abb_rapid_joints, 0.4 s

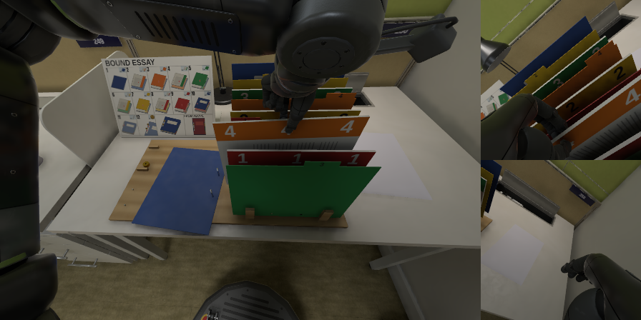R joints 35 105 18 98 105 -94 13, 370 -479 384, 0 0 -100, 100 0 0, 96, tips 15 -12 123, 21 106 124, 4 106 125, -13 107 122, -28 104 102. L joints 139 16 -97 108 89 -89 100, 452 -9 275, 3 0 -100, -99 -17 -3, 0, tips 16 -40 123, 23 -55 124, 6 -55 124, -10 -42 56, -22 -42 51. Torso joints 172. Base. Head 13 40. Camera 164 16 498, 62 17 -76, 22 -98 -4
T_ROB_R: MoveAbsJ [35.2,104.9,18.5,98.2,105.2,-93.5,12.7], vmax, fine, tool0;
T_ROB_R: g_MoveTo 96.0;
T_ROB_R: Set_thumb [14.9,-12.0,123.1];
T_ROB_R: Set_index [21.1,105.6,124.2];
T_ROB_R: Set_middle [3.9,106.3,125.3];
T_ROB_R: Set_ring [-12.5,106.7,121.6];
T_ROB_R: Set_little [-28.2,104.4,102.2];
T_ROB_L: MoveAbsJ [139.2,15.7,-97.0,108.0,88.9,-89.1,100.3], vmax, fine, tool0;
T_ROB_L: g_MoveTo 0.2;
T_ROB_L: Set_thumb [15.6,-39.9,122.9];
T_ROB_L: Set_index [22.9,-55.1,124.4];
T_ROB_L: Set_middle [6.2,-55.0,123.9];
T_ROB_L: Set_ring [-10.2,-42.0,56.2];
T_ROB_L: Set_little [-21.7,-41.5,51.4];
Set_torso [171.8];
Set_base [0.0,0.0,0.0];
Set_head [12.7,39.7];

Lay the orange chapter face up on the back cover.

T_ROB_R: MoveAbsJ [35.3,104.8,18.5,98.1,105.2,-93.6,12.6], vmax, fine, tool0;
T_ROB_L: MoveAbsJ [142.6,36.7,-95.6,118.8,92.4,-91.4,89.9], vmax, fine, tool0;
T_ROB_L: g_MoveTo 0.0;
T_ROB_L: Set_thumb [17.5,-54.5,117.1];
T_ROB_L: Set_index [21.5,-47.6,121.5];
T_ROB_L: Set_middle [5.7,-47.7,120.2];
T_ROB_L: Set_ring [-10.5,-42.3,56.0];
T_ROB_L: Set_little [-21.3,-41.6,51.3];
Set_base [-0.1,0.2,0.0];
Set_head [12.8,39.8];
